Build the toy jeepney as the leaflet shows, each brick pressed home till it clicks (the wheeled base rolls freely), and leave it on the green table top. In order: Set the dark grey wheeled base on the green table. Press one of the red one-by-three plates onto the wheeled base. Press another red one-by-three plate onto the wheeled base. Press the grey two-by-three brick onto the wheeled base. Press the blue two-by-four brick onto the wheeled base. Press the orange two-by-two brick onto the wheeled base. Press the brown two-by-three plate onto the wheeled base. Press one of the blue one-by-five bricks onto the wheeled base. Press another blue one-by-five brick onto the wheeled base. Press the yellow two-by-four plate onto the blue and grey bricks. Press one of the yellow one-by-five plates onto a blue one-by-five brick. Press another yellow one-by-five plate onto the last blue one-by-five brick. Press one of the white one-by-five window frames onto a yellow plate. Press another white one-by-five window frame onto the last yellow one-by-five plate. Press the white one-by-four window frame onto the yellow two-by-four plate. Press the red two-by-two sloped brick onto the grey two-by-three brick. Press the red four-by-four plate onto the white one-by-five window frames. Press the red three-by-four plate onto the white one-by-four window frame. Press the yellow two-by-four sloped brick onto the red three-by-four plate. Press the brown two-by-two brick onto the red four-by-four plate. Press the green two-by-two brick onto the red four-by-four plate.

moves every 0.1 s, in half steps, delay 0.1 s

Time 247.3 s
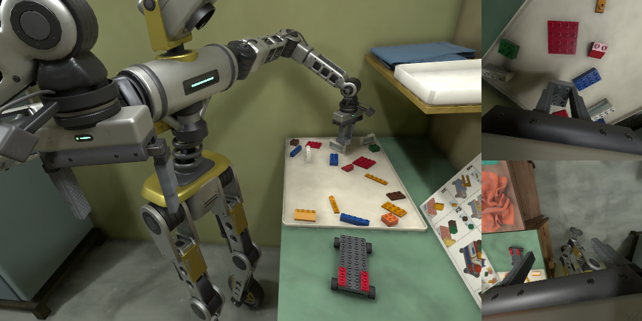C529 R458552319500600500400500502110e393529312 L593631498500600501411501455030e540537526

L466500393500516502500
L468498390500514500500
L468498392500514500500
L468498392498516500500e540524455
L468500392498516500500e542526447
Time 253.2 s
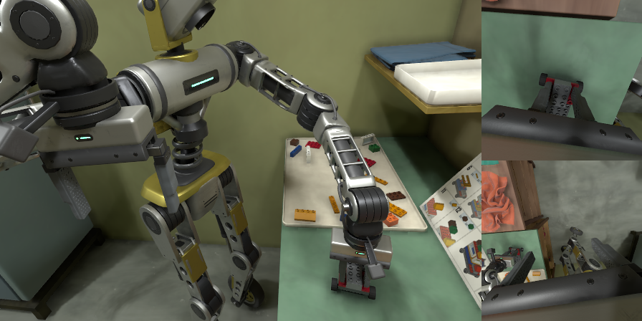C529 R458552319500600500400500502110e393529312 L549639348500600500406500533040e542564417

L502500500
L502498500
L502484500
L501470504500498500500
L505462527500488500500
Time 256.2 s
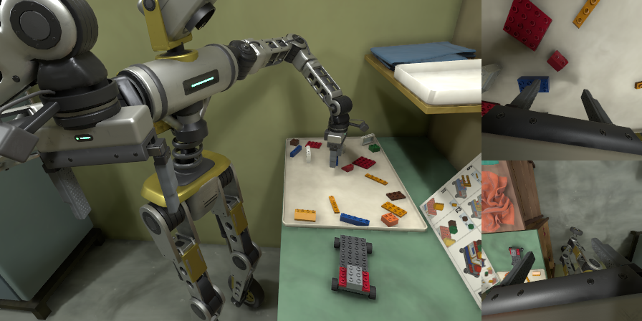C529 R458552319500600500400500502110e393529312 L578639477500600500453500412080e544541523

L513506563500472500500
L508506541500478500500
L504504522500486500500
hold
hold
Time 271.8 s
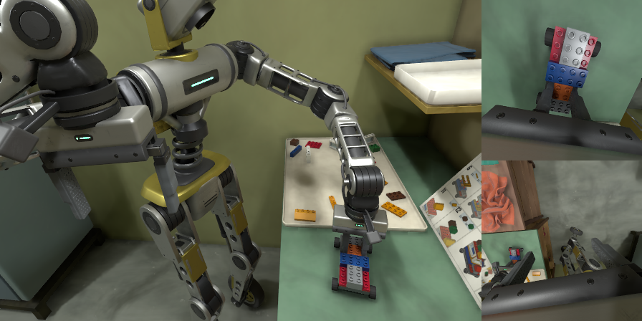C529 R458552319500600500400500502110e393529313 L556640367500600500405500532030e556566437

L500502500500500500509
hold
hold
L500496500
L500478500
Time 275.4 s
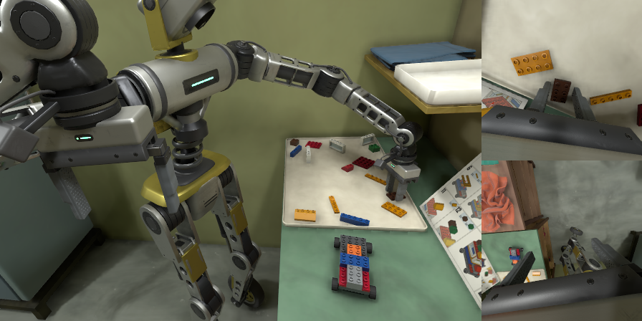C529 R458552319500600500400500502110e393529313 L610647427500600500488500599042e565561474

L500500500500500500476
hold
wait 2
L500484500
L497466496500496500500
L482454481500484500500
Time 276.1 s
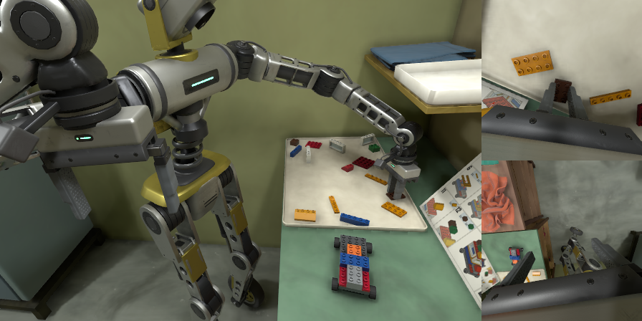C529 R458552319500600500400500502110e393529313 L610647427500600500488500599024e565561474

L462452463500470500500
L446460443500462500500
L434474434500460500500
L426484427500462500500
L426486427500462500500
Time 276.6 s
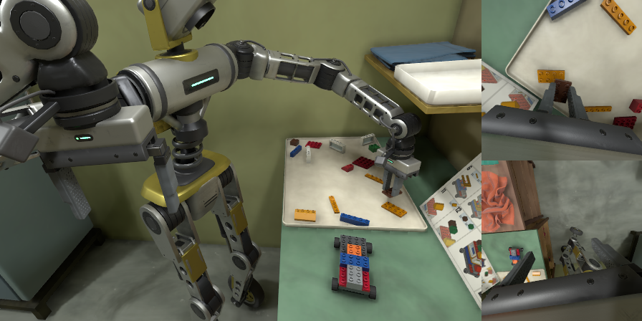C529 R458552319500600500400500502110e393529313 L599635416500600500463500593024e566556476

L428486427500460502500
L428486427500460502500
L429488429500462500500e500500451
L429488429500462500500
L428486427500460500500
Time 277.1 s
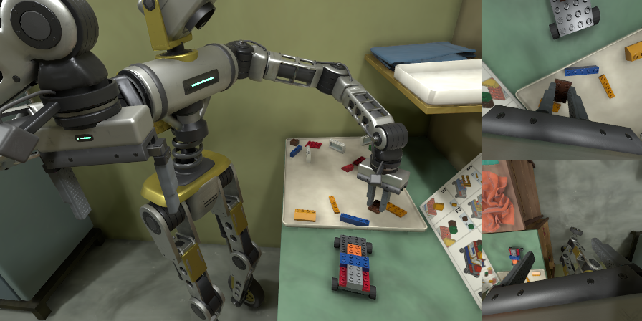C529 R458552319500600500400500502110e393529313 L580631397500600500433500574024e566557465

L428488427500460500500
L434496434500460500500
L442506442498462500500
L460518461498466500500
L477522478500470500500
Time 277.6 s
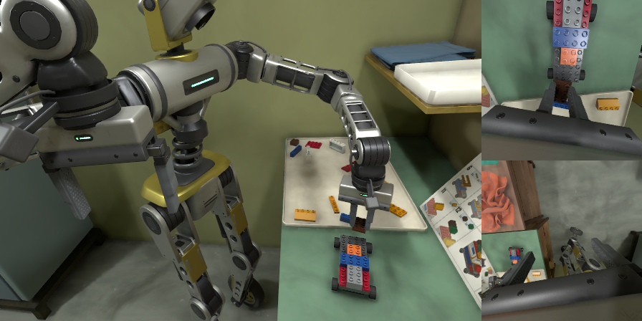C529 R458552319500600500400500502110e393529312 L563629380500600500412500548024e563560449

L492516491500482500500
hold
hold
hold
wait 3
L500512500
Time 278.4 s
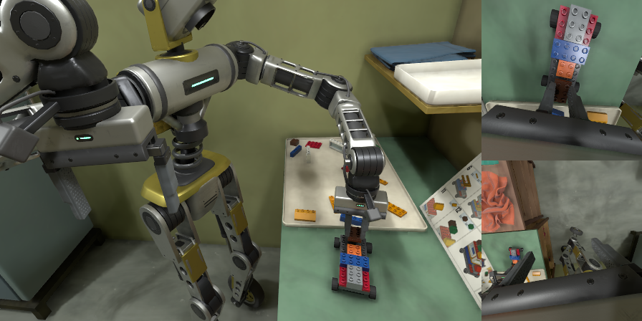C529 R458552319500600500400500502110e393529312 L559633375500600500405500533024e561562446

L500524500
L499526496
L499520494
L500514498
L500510500
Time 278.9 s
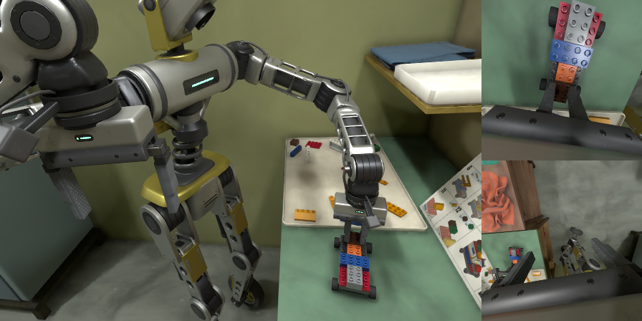C529 R458552319500600500400500502110e393529312 L559638375500600500405500533024e560564445

L502506500
L502504498
L500516500
L496530503
L497530505
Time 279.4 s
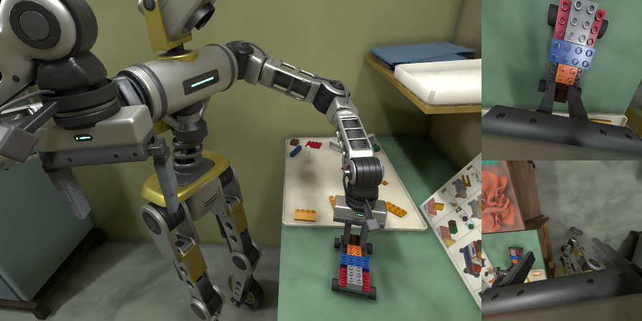C529 R458552319500600500400500502110e393529312 L559639375500600500406500533024e559565444

L497524505
L499514506
L501504506
L501502504
hold
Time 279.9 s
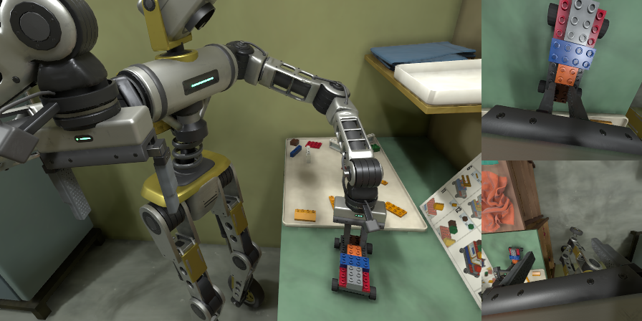C529 R458553319500600500400500502110e393529313 L559640375500600500406500533024e560565444

hold
L500502500500500500510
L500502500500500500508
L498498502
L500482502
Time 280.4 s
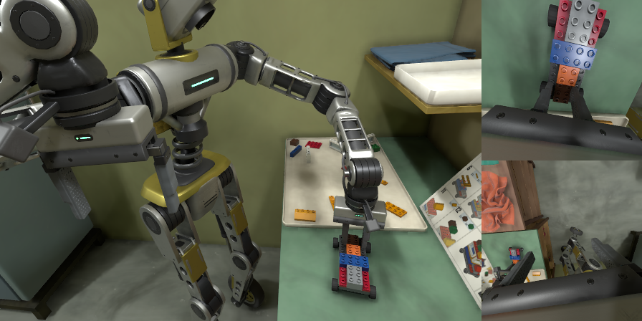C529 R458552319500600500400500502110e393529312 L559640375500600500406500533032e560565444

L502462502500498500500
L504460507500486500500
L505472517500474500500
L510488529500464500500
L513498536500454500500
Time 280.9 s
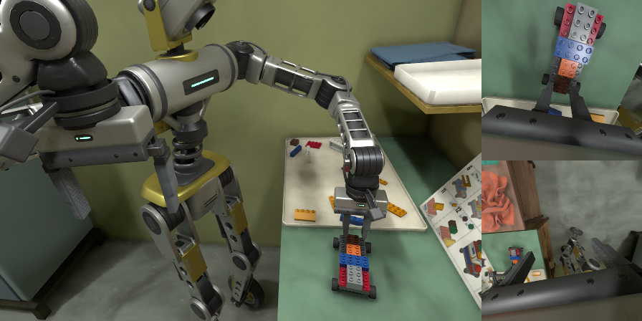C529 R458552319500600500400500502110e393529312 L559633376500600500403500526032e562562447

L514506538500446500500
L514510538500442500500
L512514538502440500500
L512514538500438500500
L514514538500438500500
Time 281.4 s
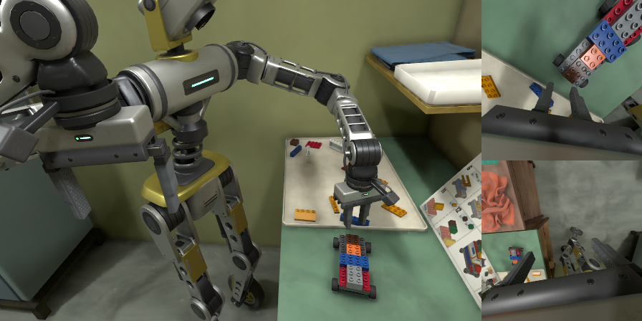C529 R458552319500600500400500502110e393529312 L563634387500600500403500474032e563564457

L514514538500440500500
L513514536500444500500
L511514536500450500500
L511514535500458500500
L510512531500464500500
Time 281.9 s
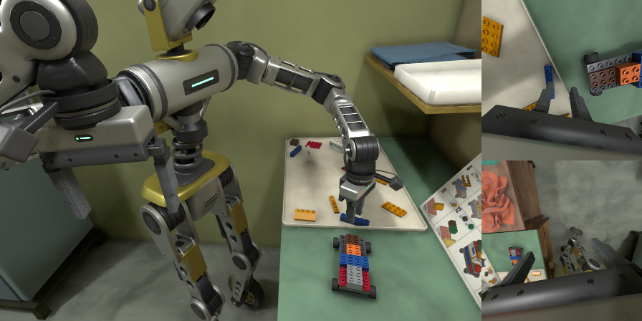C529 R458552319500600500400500502110e393529312 L566638397500600500430500429032e563566467

L509510523500472500500
L505508515500480500500
hold
L500500502
hold
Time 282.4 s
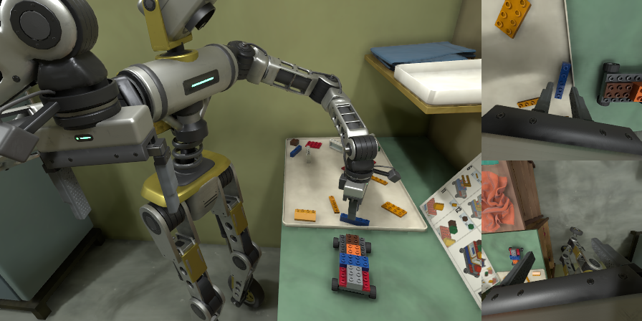C529 R458552319500600500400500502110e393529312 L568640402500600500448500415032e562567472

hold
L500508502
L500514502
L500520500
L500522500
L498518500
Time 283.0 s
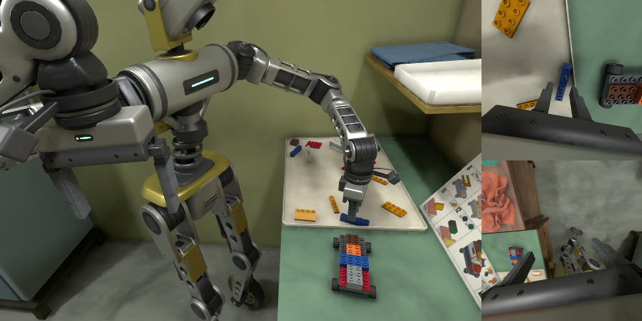C529 R458552319500600500400500502110e393529312 L568642402500600500448500415032e562568472

L500510500
hold
hold
L500500498500500500468
hold
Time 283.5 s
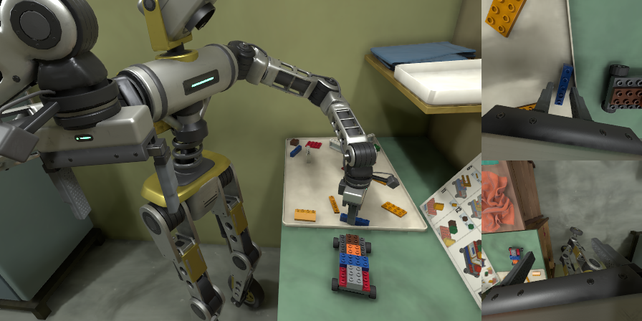C529 R458552319500600500400500502110e393529312 L568645403500600500448500415032e561569471

hold
hold
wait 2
L500484500
L500468500500502500500
L499460496500512500500
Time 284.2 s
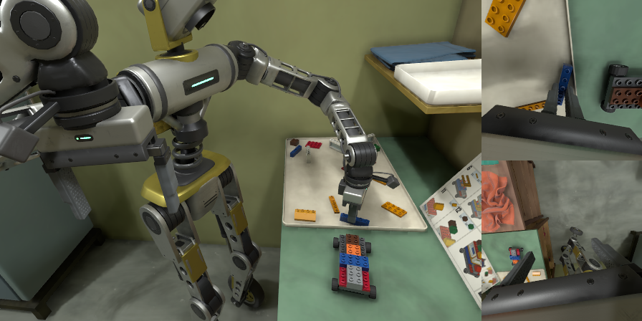C529 R458552319500600500400500502110e393529312 L568645402500600500448500415014e562569471

L498462490500524502500
L498466478500538502500
L497470466500546500500
L496478458502554500500
L495482454500558500500
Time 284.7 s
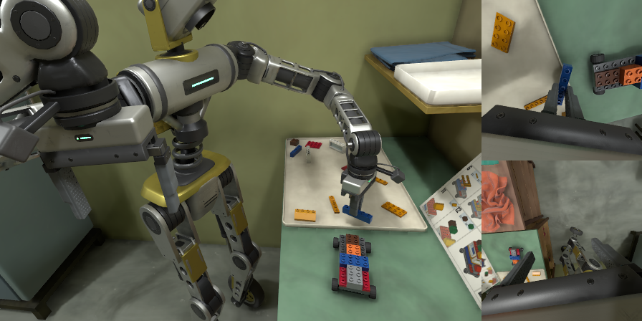C529 R458552319500600500400500502110e393529312 L568635399500600500431500428014e564565468

L495484452500560500500
L495486454500560500500
L495486452500560500500
L495486452500560500500
L495486452498556500500
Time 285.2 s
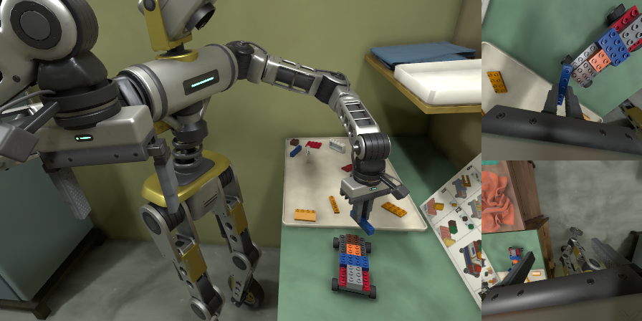C529 R458552319500600500400500502110e393529312 L566630385500600501402500479014e564562456

L495490454498550500500
L496500458500544500500
L495512464500536500500
L498516478500528500500
L500516492500520498500
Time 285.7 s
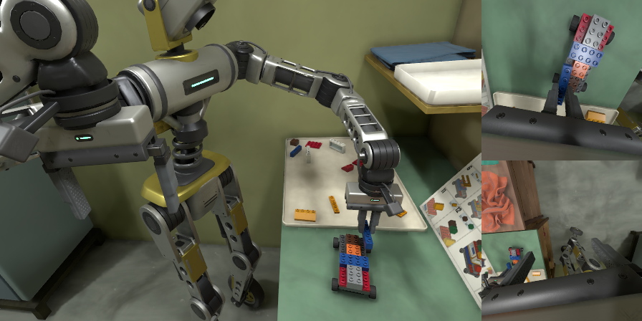C529 R458552319500600500400500502110e393529312 L565629374500600500403500523014e561561444

L500510498498510498500
L500504500498504500500
L500500500
hold
hold
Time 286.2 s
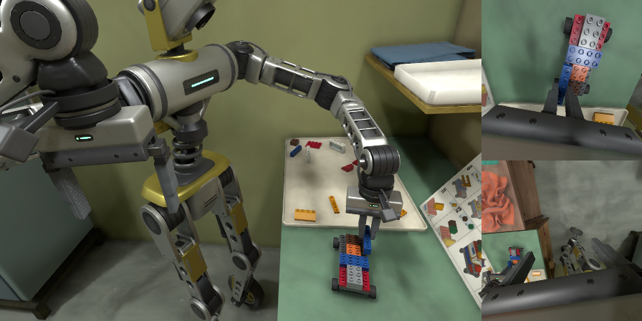C529 R458552319500600500400500502110e393529312 L565631373500600500406500533014e561562443

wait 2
L498502502500498500500
L497506505500496500500
L497512505500496500500
L498518500
L498522498
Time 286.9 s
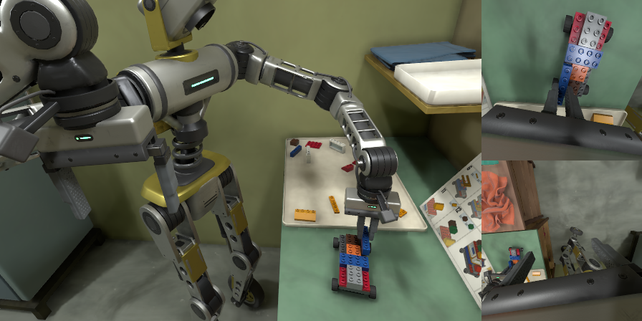C529 R458552319500600500400500502110e393529312 L564633373500600500405500531014e561562444

L495520497
L496516499
L498514500
L498522500
L496530501
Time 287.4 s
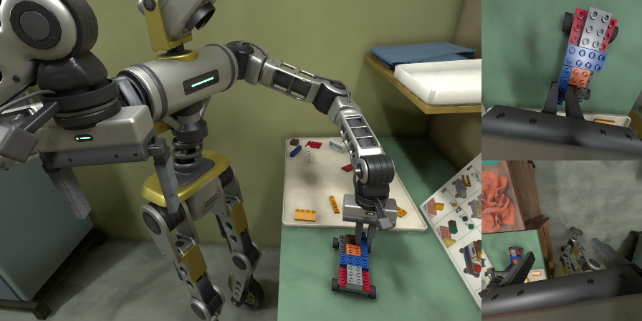C529 R458552319500600500400500502110e393529312 L563637373500600499405500531014e559565443

L497528505502500500500
L499524506
L501514506
L503504505
hold
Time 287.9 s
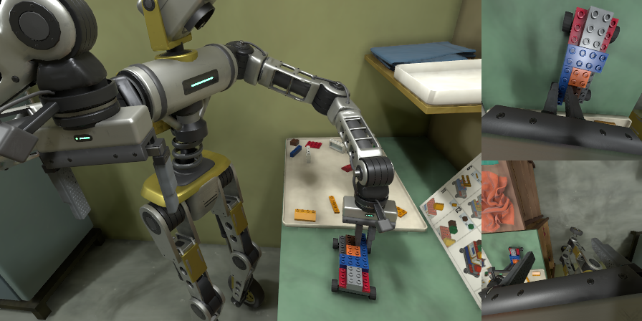C529 R458552319500600500400500502110e393529313 L563638372500600499405501530014e559565442

L503502504
hold
hold
hold
L500502500502500500510
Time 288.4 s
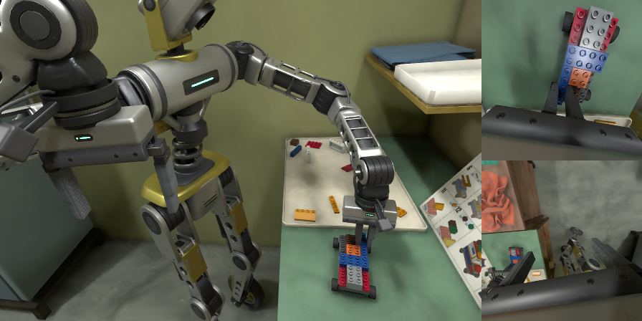C529 R458552319500600500400500502110e393529312 L563638373500600499405500531014e559565443

L500502500502500500509
L500498500
L500484500
L501472506
L498462531500502500500
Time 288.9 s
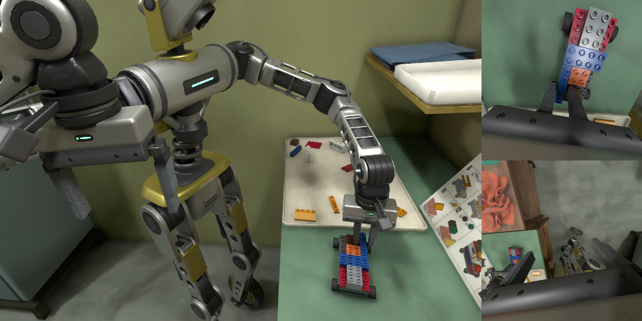C529 R458552319500600500400500502110e393529312 L563636373500600500405500531023e559564443

L492462563500506500500
L489474590500508500500
L489492606500508500500
L486502613502506502500
L486504613502506502509
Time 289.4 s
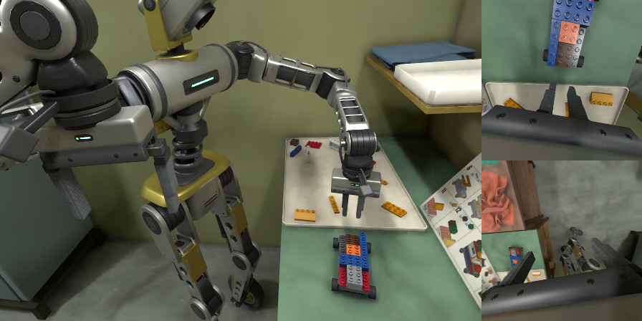C529 R458552319500600500400500502110e393529312 L562630391501600499406501535023e565560462

L486506613500508502500e496480605
L486506613500508502500
L488504613500508500500
L488504613502508500500
L485506611502508502500
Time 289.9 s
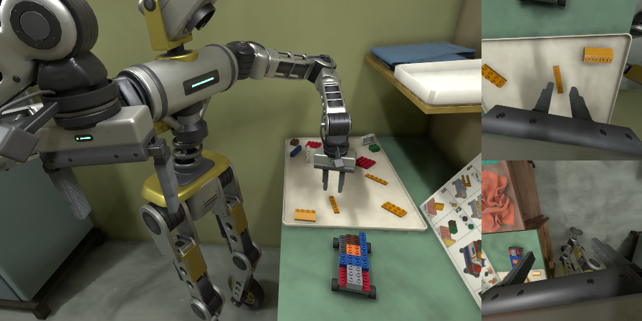C529 R458552319500600500400500502110e393529312 L558631424501600499409501542032e563555490

L487506611500508502500
L488504613500506500500
L488504613500506500500
L485504611500508500500
L485504611502508500500
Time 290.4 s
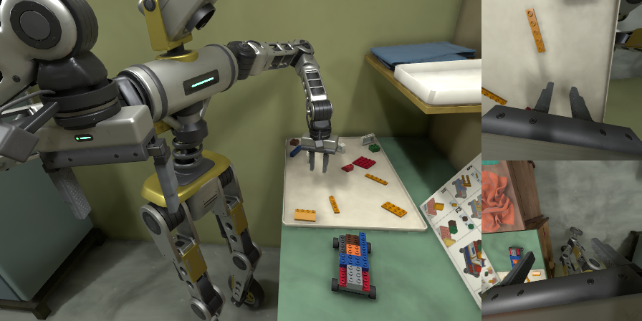C529 R458552319500600500400500502110e393529312 L554632454500600499413501548032e550546516

L487504611502508500500
L488506613500506502500
L488506613500506502500
L488504613500508500500e429448534
L487504611500508500500
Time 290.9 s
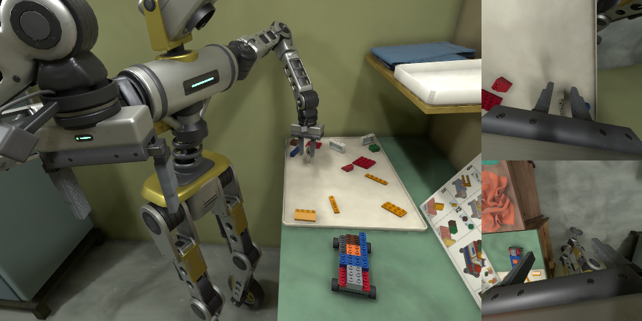C529 R458552319500600500400500502110e393529312 L551633481500600500416500554032e532530532

L487504609500508500500
L488506604502508500500
L490506592502508500500
L491508569500506500500
L495508546500506500500
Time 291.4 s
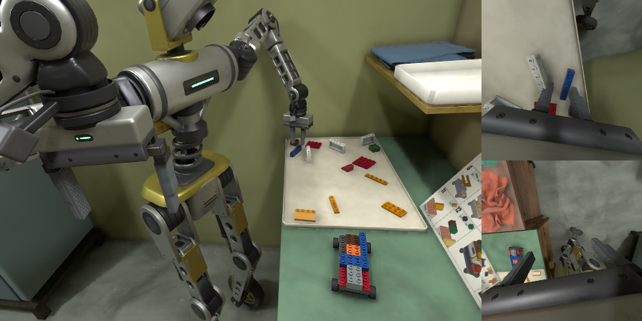C529 R458552319500600500400500502110e393529312 L548635509500600500420500560032e519519535

L498504523
hold
L500500500
hold
L500502498
L502514498
